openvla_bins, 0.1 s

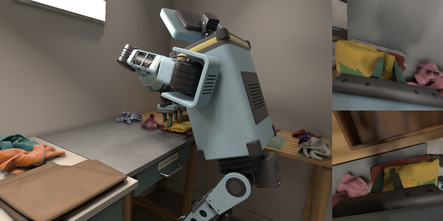R 77 71 1329, 2 99 13, 84 5 -53, 22. L 10 86 1226, 2 99 14, -85 -6 52, 24. Base. Camera 1192, 7 -98 -19

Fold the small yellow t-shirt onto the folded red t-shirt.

124 127 131 128 126 128 115 124 127 131 128 128 128 115 128 128 128
